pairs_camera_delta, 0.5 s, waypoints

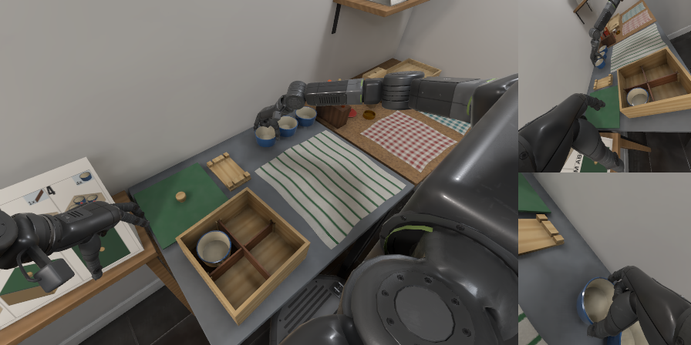R 30 -157 999, 2 66 75, -85 -39 35, 60, tips 15 -3 125, 15 100 125, 6 44 68, -10 40 60, -21 40 55. L -266 140 480, 2 65 76, -41 70 -59, 96, tips 15 12 123, 24 -105 125, 6 -107 125, -10 -40 66, -22 -39 60. Base. Camera 692, -2 -66 -75

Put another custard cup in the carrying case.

R: position x=+5 y=-16 z=-26 rotation rx=-0.2 ry=-0.3 rz=-0.4 grip=-15 thumb thumb_x=+0 thumb_y=+19 thumb_z=+1 index index_x=+0 index_y=-18 index_z=+3 middle middle_x=+0 middle_y=+1 middle_z=-4 ring ring_x=+0 ring_y=+1 ring_z=-4 little little_x=+0 little_y=+1 little_z=-3 | L: position x=+0 y=+0 z=+0 thumb thumb_x=+0 thumb_y=+0 thumb_z=+0 index index_x=+0 index_y=-1 index_z=+0 middle middle_x=+0 middle_y=+1 middle_z=+0 ring ring_x=+0 ring_y=+0 ring_z=+1 little little_x=+0 little_y=+0 little_z=+0 | base forward=+1 left=+0 turn_left=+0.0
